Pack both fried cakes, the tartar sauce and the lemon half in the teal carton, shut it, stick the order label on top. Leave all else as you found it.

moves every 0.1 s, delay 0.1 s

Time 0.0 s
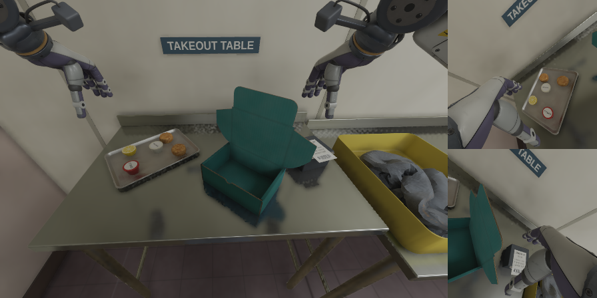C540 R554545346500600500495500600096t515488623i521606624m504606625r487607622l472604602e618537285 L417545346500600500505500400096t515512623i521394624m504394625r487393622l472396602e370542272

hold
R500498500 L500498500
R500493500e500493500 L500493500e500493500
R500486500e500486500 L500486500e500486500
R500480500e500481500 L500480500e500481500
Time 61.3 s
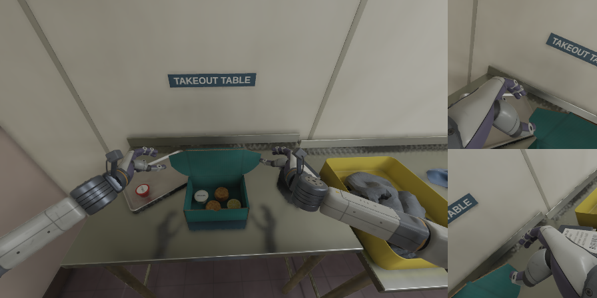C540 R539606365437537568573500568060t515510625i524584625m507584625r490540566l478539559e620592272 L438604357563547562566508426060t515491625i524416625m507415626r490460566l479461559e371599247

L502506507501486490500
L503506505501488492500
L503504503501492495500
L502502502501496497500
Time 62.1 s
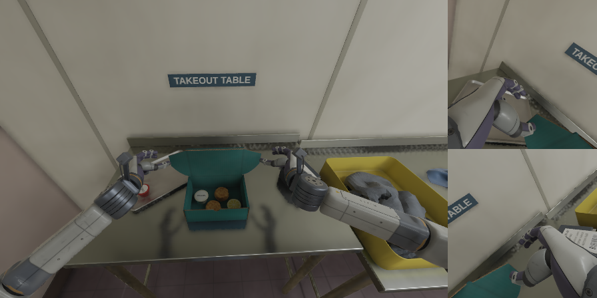C540 R539606365437537568573500568060t515510625i524584625m507584625r490540566l478539559e620592272 L439606360556537574580500439060t515491625i524416625m507415626r490460566l479461559e380611249

R491500502 L509500503
R485500503t500504500i500495500m500495500e491504511 L515500505i500505500m500505500
R480500503t500504500i500495500m500495500 L520500505t500496500i500505500m500506500
R478500501t500504500i500495500m500495500 L522499503i500505500m500506500e515508514
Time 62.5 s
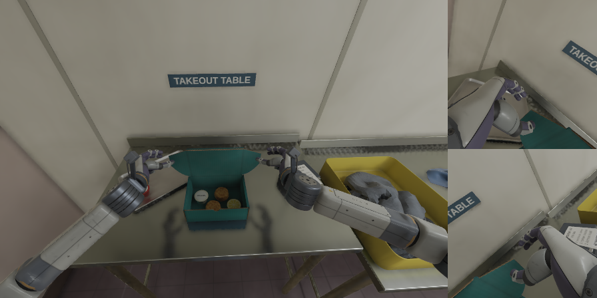C540 R533606366437537568573500568049t515514625i524578625m506578625r490540566l478539559e616594276 L445606362556537574579500439050t515487625i524422625m506422626r490460566l479461559e385614253

R478500499t500504500i500495500m500495500 L521500501t500496500i500505500m500506500
R483499499t500504500i500495500m500495500 L517499501t500496500i500505500m500506500
R489500499t500504500i500496500m500495500 L512500500t500496500i500505500m500506500
R494500500t500505500i500496500m500495500 L506500500500500501500t500495500i500505500m500506500
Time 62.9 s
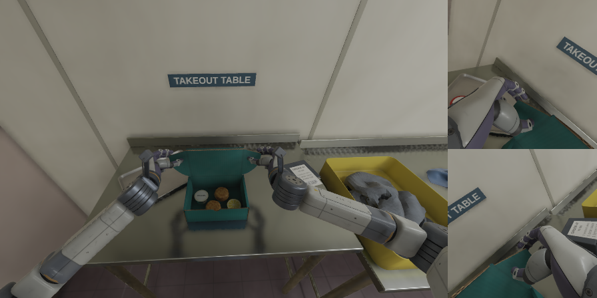C540 R526606366437537568573500568039t515518625i524572625m506572625r490540566l478539559e611597280 L452606362556537574580500439039t516483625i524428625m506429626r490460566l479461559e390617256

Rt500505500i500496500m500495500 L502500500t499495500i500505500m500506500
Rt500505500i500496500m500495500 Lt499494500i500505500m500506500
Rt500505500i500496500m500495500 Lt500494500i500505500m500506500
Rt500505500i500496500m500495500 Lt500494500i500505500m500506500
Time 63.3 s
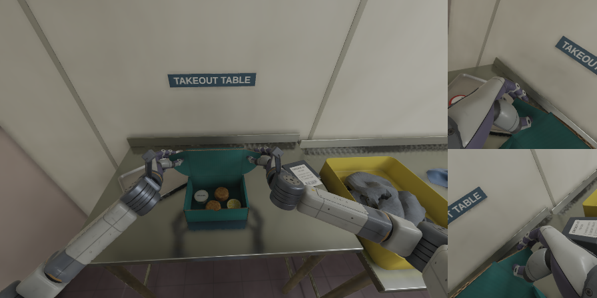C540 R525606366437537568573500568026t515525625i524567625m506565625r490540566l478539559e610598281 L453606362556538574580501439024t515476625i524435625m506438626r490460566l479461559e391617257

R500500499t500506500i500496500m500495500 L500500500500499500500t500493500i500505500m500506500
R500500498500501500500t500506500i500496500m500495500 L500500499500498500500t500494500i500505500m500506500
R500500498500503500500t499505500i500496500m500495500 L501500498500497500500t500493499i500505500m500506499
R499500497500505500500t499506500i500496500m500499500 L502500496500496500500t500499499i500506500m500501499
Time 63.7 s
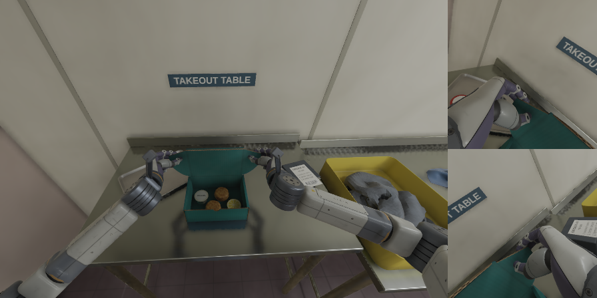C540 R525606366438537569575500567014t515531625i524562625m507560626r490540566l478539559e609599281 L452606362554538575581501442012t515470625i524441626m507443626r490460566l479461559e392618257

R499500496500506500500t500501499i500495500 L502500496500494500500i500506500
R498500495500507500500i500495500m500500499 L502500496500493500500i499506500
R498500495500507500500i500495500e490505506 L502500495500493500500t501492498i499503498m499505498
R498500495500506500500t501509498i499499499m500496498 L503500495500494499500t502484496i498505497m499508497r500500497l500500498
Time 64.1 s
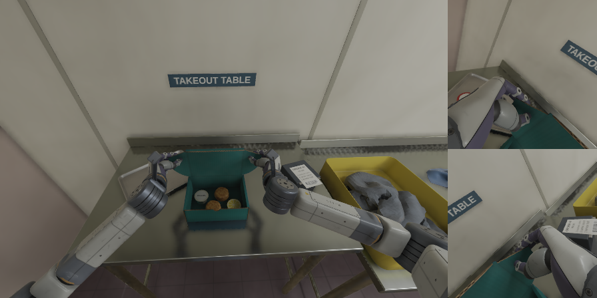C540 R525606364445537574580500560012t515532624i524558626m507561626r490540566l478539559e606601282 L453606361547538579586501448011t514470624i525445627m507443625r490460566l479461559e396621257

R498500495500506500500t502515496i498497498m499493497r500500497l501501498 L503500495500494499500t503479494i498507496m499509496l501500497
R498500495500506500500t502520494i498494497m499491496 L503500495500494500500t503482495m500510496r500500497
R498500495500506500500t502515496m499491497r500500497l501501497 L503500495500494500500r500500497l501499498e509504504
R497500495500505500500t502515495m500491496r500500497 L503500495500495500500m499510495r500500497l500500498e508503503
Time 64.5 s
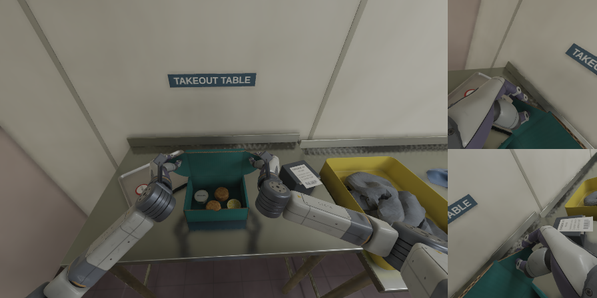C540 R524606362452537579586500552006t514537624i523556624m506559625r490541563l479540557e601604284 L454606358540538584590500457004t515465624i523448624m507445625r490460562l479460556e401624258

R496500494500504500500m500491496l501500498 L504499494500496501500m498511495r500500497l500500498
R494500492500502499500m499490496r500500497l500500498 L507499493r500500497l500500498
R492500490501500499500l500500498 L509500492501499501500
R491500491501499499500t502511496i499495499r500501497l500500498 L510500492501500501500r500499498l500499498
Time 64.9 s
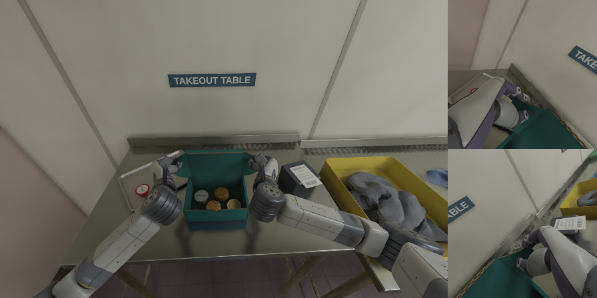C540 R523606359455537581587499549001t514541623i523555624m506559625r490540560l479540554e598606285 L456606356536538585592502461001t515463623i523449624m505445625r490460559l479460554e404626258

R489500492501499499500t502509497m500490496l500501498e490508500 L512500492501501502500
R487500494501499498500i499494498m500490496r500501498l500501498e487512499 L513500495t502488496i499504499m500510495r500499498l500499498
R486500495t501509497m500492497r500501498l500501498e486512499 L514500496501501501500t501488496i499505499r500499499
R486500496501499499500m500495498 L514500498501502501500m500506497l500499499
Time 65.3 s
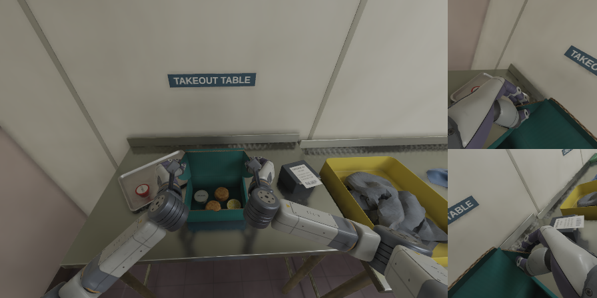C540 R518606356456538581587496549000t516541623i523555624m506554623r490542557l478541552e594610284 L460606353535538586592504460000t516462624i523448624m505450623r490459557l478459552e407627258

R486500498501499499500t500511496i499493497r499501499l500501499 L514500499500502502500t500487495i499506498m500505498r499498499
R488500499501499499500m500497499 L513500500t499487495
R489500500501498499500 L512500500
Rt498511496i499492497r500501500 L510500500501502500500
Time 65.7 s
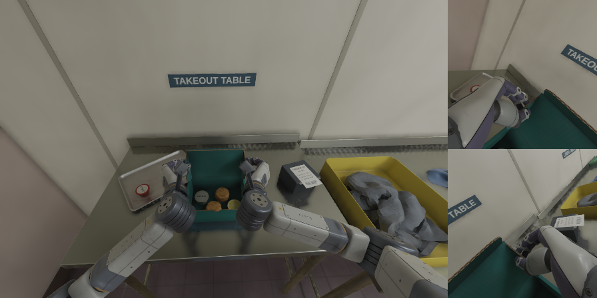C540 R515606356457538582587493548001t517541623i523558625m506556624r489542556l478542551e590612285 L464606353534539586592506461001t517462624i524445626m505448624r490457556l478458551e410628260

Lt497488496
Rt497509496
hold
hold
R493501496t496509497 L507502497t496489495
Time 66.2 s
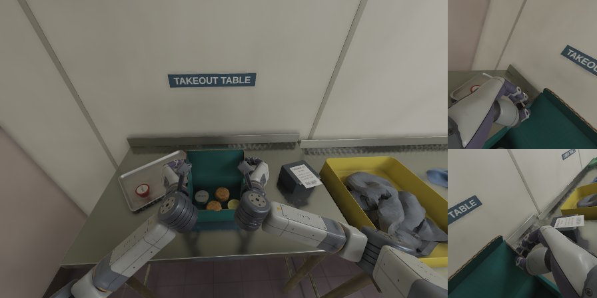C540 R515606356458538582587493548001t517541623i523559625m506556624r490543556l478542551e590612285 L464606353534538586592507461001t517462624i524445626m505448624r490457556l478458551e411628260

R493503492500496500500 L507503493501504501500e495499497
R493506487501495498500 L508506487501504502500e493500493
R494509482501495497500 L508509483501504502500e493502488
R494513480501495498500 L508513481501504502500t495489496e493503485
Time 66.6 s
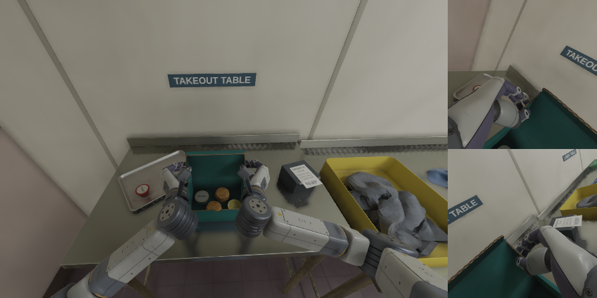C540 R515608351457537582586490549003t515541623i524561626m507558625r490543556l478542551e591613283 L464608348533537587591510461001t516462623i524444626m505447625r490457556l478458551e409629256

R495515480501495498500e505509485 L507515481500505503500
R495518482501494497500e506512480 L507518482500506503500
R496520484500493497500e508509481 L506520484500506503500
R497522486500492497500e513502485 L505522486499508504500
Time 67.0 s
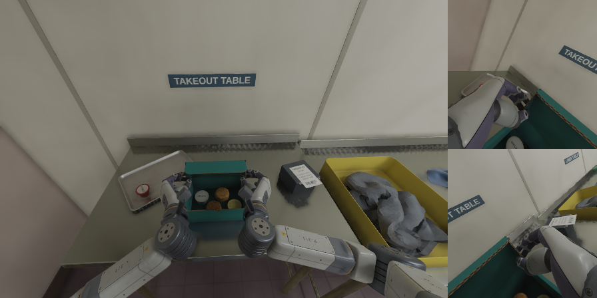C540 R515614343455536582584486553004t514541623i525562626m507558625r490543556l478542551e594617277 L465613341535536587589515458003t513463624i525442626m505447625r490457556l478458551e404629250

R497523489500490496500 L504524489499510504500
R497524490500489496500 L503526491499511503500t499488495i497513495
R498525492500488497500 L503527492499512503500
R498525495500488497500 L503526494499512503500
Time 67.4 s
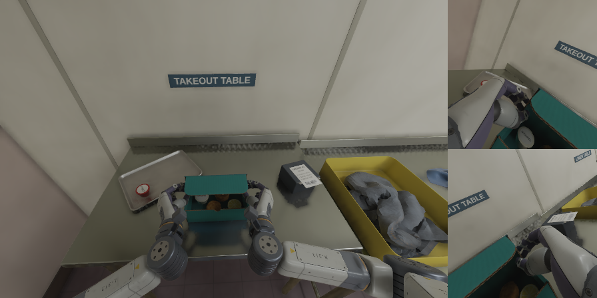C540 R516621339449536578578481560006t514539624i525563626m507557625r490543556l478542551e600616272 L464621336542536583584520449005t513464624i525441627m505447625r490457556l478458551e397627244

R497523496500489497500 L504524496499511503500t500487496i496515495m500506497
R496518498499491498500t503515494m499493497 L504518498499509502500e486490497
R495512499498493499500 L504513499498507501500
R495507500 L504508500498505501500t503482494i497515495m500508496
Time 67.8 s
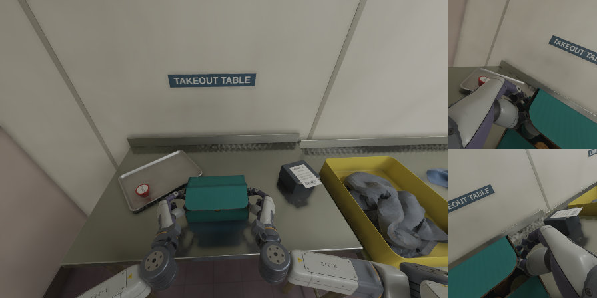C540 R517628337443536574571477567007t515538624i525564627m506557625r490543556l478542551e606614268 L464628334549536580578523442008t514466624i525439627m505447625r490457556l478458551e391623239

hold
hold
hold
Rt500510496i498488497m500496498l500500501 Lt500491497i498508497m500504498
R495501500t499493500i499503499m501511501r500498504 L504503501t499500500i499500500m499500500
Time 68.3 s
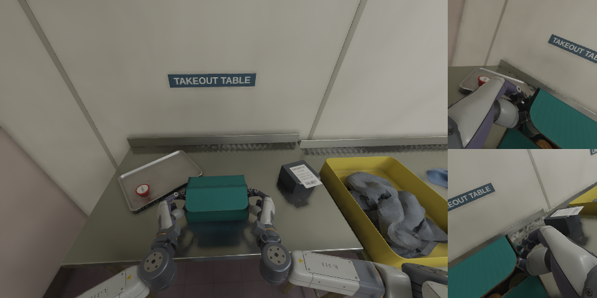C540 R517629337442537573570477567007t517539624i525565627m506557624r490543556l478542551e606614267 L464629334549536579577523441008t516466624i525439627m506447625r490457556l478458551e390623239

R495501499t498473502i501517500m500521502r500497508l501499504 L504502500t500502500i500498500m500498500
R497500498t498466501i501522499m500526501r500498505l501498505 L503501498t500504500i500496500m500496500
R502498493i500523499m500522500r500500503e506494499 L500499492t500510500i500490499m500487500r500501502l500501501
R507495486i499512498r500500502e510492496 L497497485t499521500i499482498m500475500r501503503l501502505
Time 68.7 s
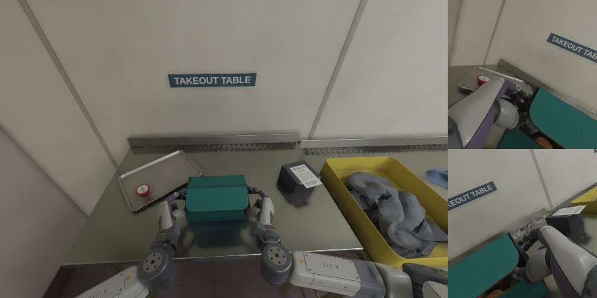C540 R516629334440538571569478569062t515508625i525587626m506583626r490540563l478540556e608613266 L465629331551538577576523439019t516471625i525432627m506441625r490458556l478458551e389622237

R512492482499498498500i499503499l500500502 L493494481499503502500t499527500i498474497m500470500r500502506l500501503
R516491484498497495500r500500502 L490492482498505504500t500518500i499483499r500501504l501502503
R521489497496494491500r500500502l500500502 L486492492497509506500i499493500l501502503
R523487512493492488500 L485493503496512508500r500500502
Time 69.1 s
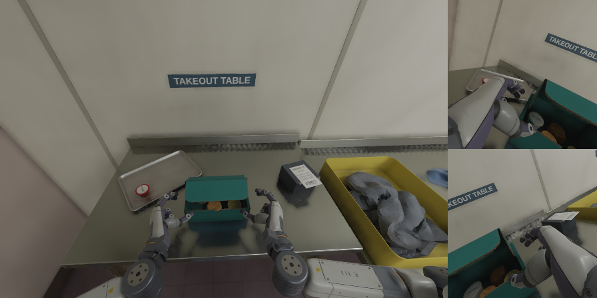C540 R522626329440542568565476572070t515504624i524590625m506589626r490540565l478540558e613609264 L462626325554541574572524434069t515495625i524409625m506412625r490460562l478461555e383618235

R521483523492491487500 L485493512495514510500i500501500r500500502
R517478528492491486500l501499501 L487492517495515511500r500500502l500500502
R511472529492491485500e512461517 L489490520495515510500r500500502
R505467528491491485500 L490489523495515510500r500500502
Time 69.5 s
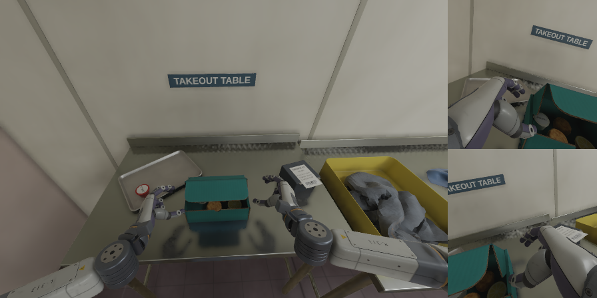C540 R530616340443564552547473584070t515504624i524590625m506589626r490540566l479539559e624588268 L455623331561556556549528418070t515496625i524411625m506411625r490460564l479462559e368598240

R499462523491491485500 L492489526495516511500l500499501
R493459517491491485500 L494489529495516511500
R487459511491492485500 L496488531496515510500
R481460507491492485500e481473538 L497488533496515510500e499470531
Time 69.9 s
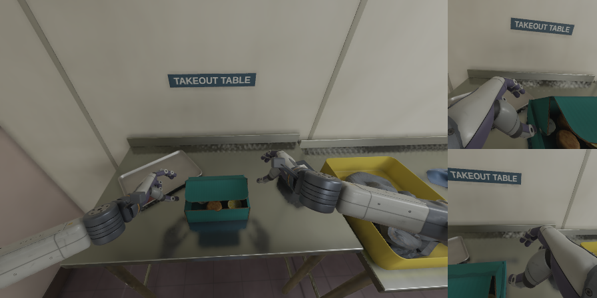C540 R528600347454581536530476592070t515504624i524590625m506589626r490540566l479539560e622576280 L453618342562569537524528407070t515496625i524410625m506411625r490460566l478461560e365585250

R474464504491491485500 L499489535496516511500
R467470503491491485500 L502489537496516511500
R459481503491492485500 L507492539496516510500
R453490502491492484500e447480545 L511495539497516510500
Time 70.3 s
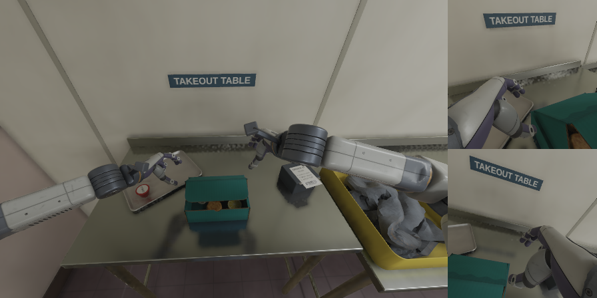C540 R518588348468592522515482597070t515504624i524590625m506589626r490540566l479539560e612568294 L453615356558579520500524403070t515496625i524410625m506411625r490460566l478461560e366576262

R450498501491492484500e442480540 L516499537497517510500
R449503500491492485500e440482533 L520503534497517510500
R452507498492493486500 L524510530497516509500
R459508498494494488500 L525517525496516509500
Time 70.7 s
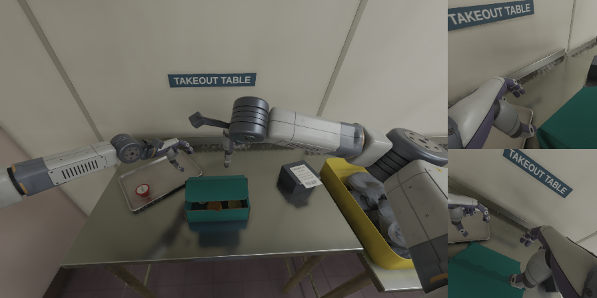C540 R494588347492600504499496600070t515504624i524590625m506589626r490540566l479539560e581558313 L462617372547588500470517406070t515496625i524410625m506411625r490460566l478461560e380565286

R472508498496496492500 L525523520496517509500
R485506499498498496500 L524526517497517508500
R496503500499499499500 L523527514497516507500
L521526512497515507500
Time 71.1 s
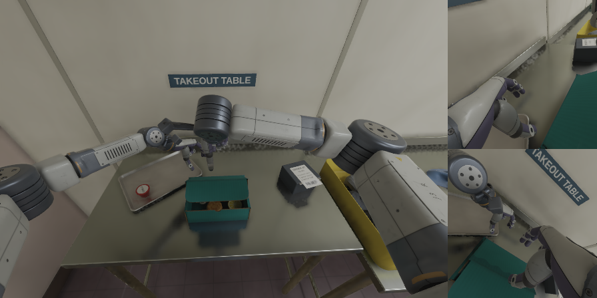C540 R486591346500600500494500600070t515504624i524590625m506589626r490540566l479539560e570557316 L472628379534593484446506416070t515496625i524410625m506411625r490460566l478461560e398573298

L514520508498511506500
L507512504499506503500
L502505502500503501500
hold
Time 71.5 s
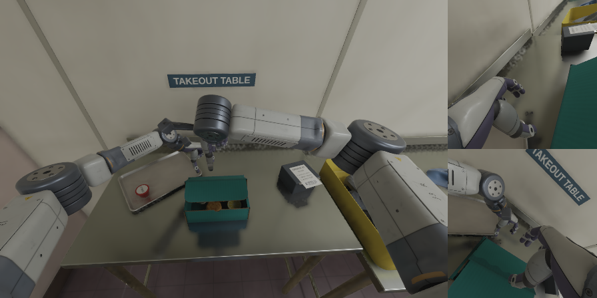C540 R486591346500600500494500600070t515504624i524590625m506589626r490540566l479539560e570557316 L475634381527594478436501423070t515496625i524410625m506411625r490460566l478461560e409576303

hold
hold
hold
R500500500
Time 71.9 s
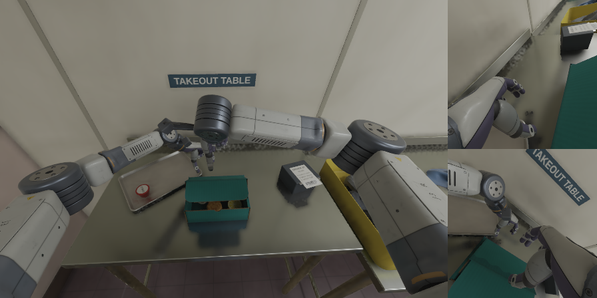C540 R486591346500600500494500600070t515504624i524590625m506589626r490540566l479539560e570557316 L475634382527594478436501423070t515496625i524410625m506411625r490460566l478461560e409576303

R500503497 L500500499501501500500
R500507492 L501501498501504501500
R501515485 L503502496503508502500
R501524477 L506502493504513503500
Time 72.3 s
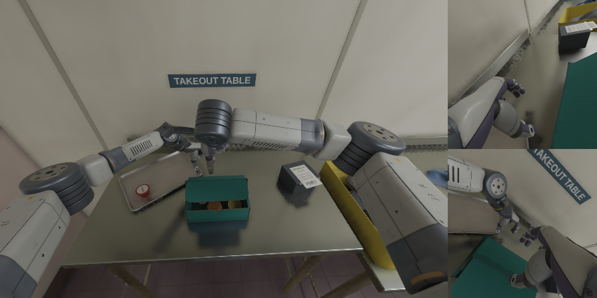C540 R487593344500600500494500600070t515504624i524590625m506589626r490540566l479539560e571558316 L476634381525594479433501426070t515496625i524410625m506411625r490460566l478461560e409576303

R501529474 L506503491505516503500
R501528477e503512499 L506503491506518503500
R501525483501500500500e501510499 L506503491506518504500e507499503
R500518492502500500500 L506503491506518504500e507496503
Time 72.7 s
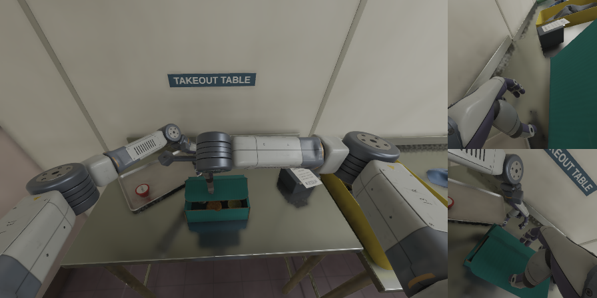C540 R487605333500600501494499600070t515504624i524590625m506589626r490540566l479539560e572565316 L478635377514597482415503448070t515496625i524410625m506411625r490460566l478461560e412577304

R500514496503500500500 L506503491506518503500
R501511497503500500500 L506504490506518504500
R500508497504500500500 L506503491506517504500
R500508498505500500500 L506502490505517503500
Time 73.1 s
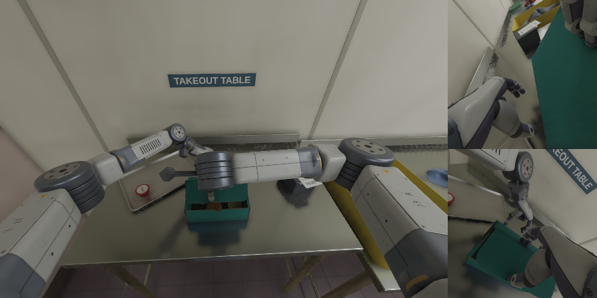C540 R487611332500600506494494600070t515505624i524590625m506589625r490540566l479539560e572568315 L480637373505599489404501473070t515496625i524410625m506411625r490460566l478461560e415577305

R500508498505500500500 L504502489504513502500
R500508498504500500500 L503502489503508502500
R500509499504500500500 L501502490501505501500
R500509500505500500500m500501500 L500501494
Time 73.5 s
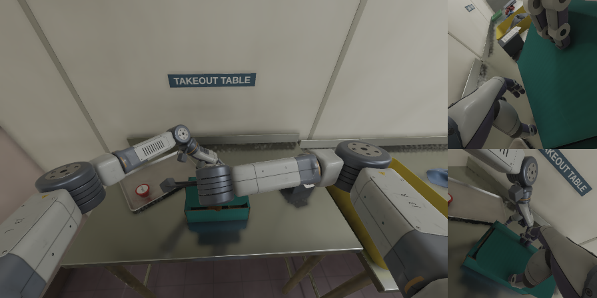C540 R487613332499599513494487599071t515504624i524590625m506589625r490540566l479539560e572570315 L482638369500600493401500487070t515496625i524410625m506411625r490460566l478461560e414578305

R500508502506500500500t501501500 L500500497500500500500
R500508504508500500500
R500508507509500501500
R499508510509500501500
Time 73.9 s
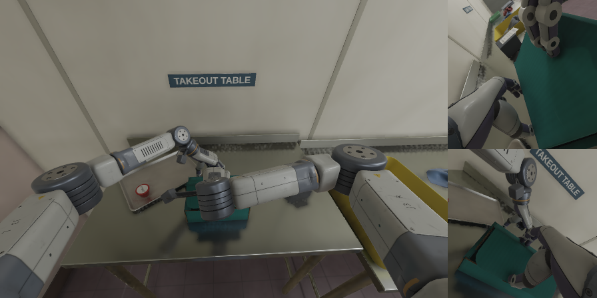C540 R487616333499597524494476597072t515503624i524590625m506590625r490540566l479539560e571572315 L482638368500600494401500487070t515496625i523410625m506411625r490460566l478461560e413578304

R499507512508500500500
R499506512507500500500t500503501m500499500
R500505512505500500500 Li501500500
R500506513503500500500t500505501e501499500
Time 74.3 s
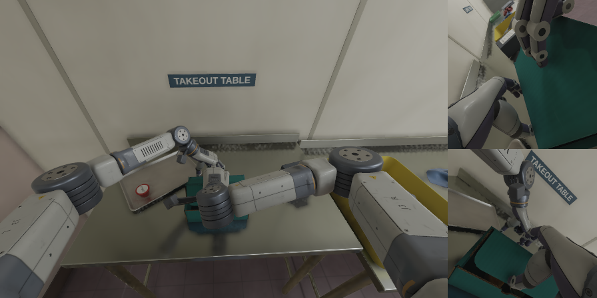C540 R487618338498594534494466594074t515500624i524590625m506589625r490540564l479539559e571573315 L482638368500600494401500487070t515496625i523411625m506411625r490460566l478461560e413578305

R500507512502500500500t500507500r500500503e500499500
R500506509t500509500
R501505507500500501500t501510500r500500504 Lt500500499
Rt501511501r500501506
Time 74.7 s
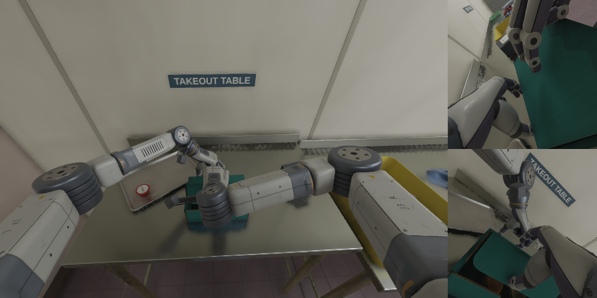C540 R486619340499593536494464593074t515500624i524590625m506589625r490540562l479539559e570573315 L482638368500600494401500487070t515495625i523411625m506411625r490460566l478461560e413578305

Rt500511501
Rt500511501r500501507 Li502501500
Rt500511500r500500506
Rt500510500
